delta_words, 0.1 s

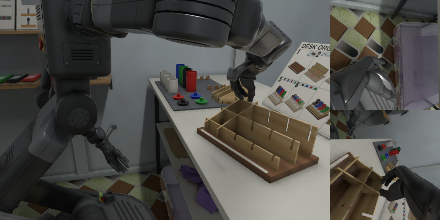R 250 204 673, 39 88 28, -45 -8 89, 13, tips 15 33 124, 23 61 125, 6 61 125, -10 40 66, -21 40 59. L -208 681 1027, 78 48 -40, 16 -77 -62, 96, tips 15 12 123, 21 -106 124, 4 -106 125, -13 -107 122, -28 -104 102. Base. Camera 1091, 0 34 94, 100 1 0

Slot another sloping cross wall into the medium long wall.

R right 12 up 15 away 62 cw 2 open 7t500497500i500503500m500503501r500500500l500500499 L right 0 tipaway 0t500500500i500500500m500500500 B500500500
